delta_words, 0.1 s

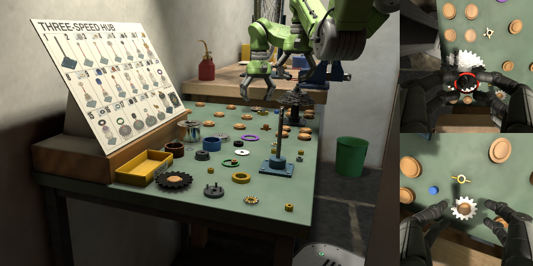R 225 257 1282, 1 100 0, -99 0 -12, 64, tips 19 -40 147, 18 40 146, -18 40 146, -18 -40 146. L 315 161 1101, 0 100 0, -94 0 34, 23, tips 18 21 130, 18 -19 130, -18 -17 130, -18 19 130. Base. Camera 1111, 0 30 95, 100 -1 0

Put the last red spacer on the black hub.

R right 1 down 14 away 10 cw 1 open 1t500500500i500500500m500500500r500500500 L right 12 down 9 away 10 tipaway 0 close 15t500498499i500505498m500504498r500495498 B500500500
